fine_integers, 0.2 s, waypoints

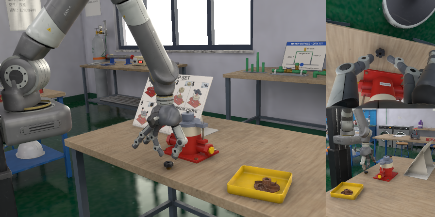R 462 -157 65, 0 0 -100, -33 94 0, 36, tips 0 -30 175, 30 124 157, 0 28 178, -30 122 159. Base. Camera -169 -1080 484, 54 81 -23, 82 -57 -5
46196,-15661,6451,5293,-30953,-28,3556,0,-3039,17548,3035,12444,15688,0,2847,17809,-3034,12211,15935,0,0,0

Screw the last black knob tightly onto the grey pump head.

46168,-15646,5828,6895,-30628,-32,3619,0,-3082,17558,3034,12467,15742,0,2871,17788,-3034,12515,15684,-4,0,0
